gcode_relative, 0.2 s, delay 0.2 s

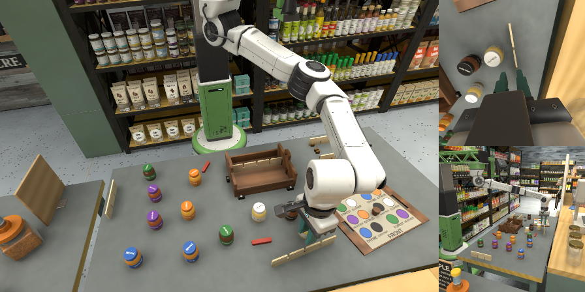R 948 94 91, 0 0 -100, 99 16 0, 22. Base. Camera 1222 -150 689, -75 9 -66, 17 98 -7

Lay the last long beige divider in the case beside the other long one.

M100 (base) -0.6 0.0 0.0
